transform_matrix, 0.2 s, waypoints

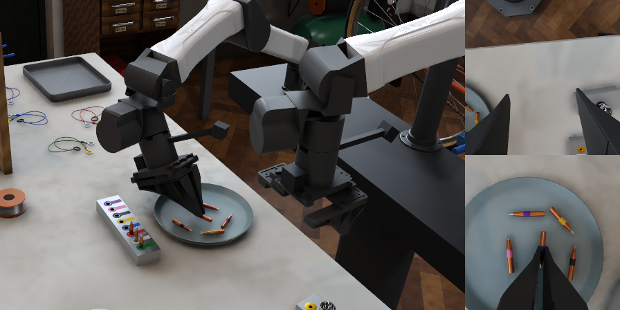R 490 5 23, -16 48 -86, 88 46 9, 5. L 382 197 113, -6 -2 -100, -7 100 -1, 75. Camera 973 768 686, -49 -70 -52, -85 52 11
right matrix: -0.440 0.883 -0.162 0.490 0.750 0.460 0.476 0.005 0.495 0.088 -0.865 0.023; gripper: 0.005
left matrix: -0.996 -0.069 -0.060 0.382 -0.068 0.997 -0.019 0.197 0.061 -0.014 -0.998 0.113; gripper: 0.075

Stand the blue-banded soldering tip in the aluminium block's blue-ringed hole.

right matrix: -0.540 0.836 -0.098 0.497 0.727 0.521 0.448 0.005 0.425 0.171 -0.889 0.043; gripper: 0.000
left matrix: -0.996 -0.070 -0.060 0.382 -0.069 0.997 -0.019 0.198 0.061 -0.014 -0.998 0.113
